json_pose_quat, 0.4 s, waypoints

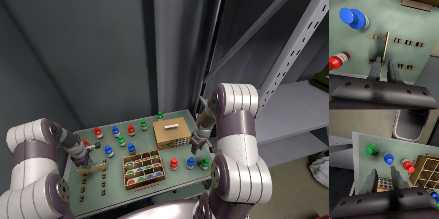R 366 -289 201, 0 0 -100, -36 93 0, 38. L 472 299 120, 1 0 -100, -100 -1 -1, 22. Base. Camera 23 -20 877, 70 -18 -69, -25 -97 0
{"right": {"position": [0.366, -0.289, 0.201], "rotation": [0.000, -0.184, 0.983, -0.002], "gripper": 0.038}, "left": {"position": [0.472, 0.299, 0.120], "rotation": [0.003, -0.710, 0.704, -0.001], "gripper": 0.022}, "base": [0.000, 0.000, 0.000]}

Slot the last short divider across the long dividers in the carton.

{"right": {"rotation": [0.001, -0.183, 0.983, -0.002]}, "left": {"position": [0.473, 0.299, 0.073], "rotation": [-0.002, -0.716, 0.698, -0.002]}}
